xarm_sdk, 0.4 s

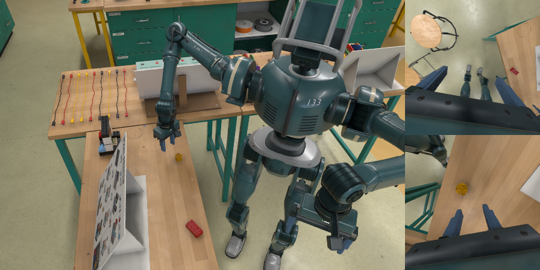R 175 -464 77, 0 -1 -100, 97 -25 0, 46. L 530 160 371, 0 0 -100, 0 -100 0, 110. Base. Camera 969 69 1044, -66 -30 -69, -43 90 1
right.set_servo_cartesian([174.9, -463.8, 76.9, 179.8, 0.7, 75.5])
right.set_gripper_position(353)
left.set_servo_cartesian([529.6, 159.8, 370.8, -180.0, 0.0, 0.1])
left.set_gripper_position(850)
base.move(0.0, 0.0, 0.0)

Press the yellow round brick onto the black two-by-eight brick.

right.set_servo_cartesian([165.8, -420.1, 47.8, 180.0, 0.9, 81.4])
left.set_servo_cartesian([529.7, 159.6, 371.1, -180.0, 0.0, 0.0])
base.move(0.0, -0.1, 0.0)
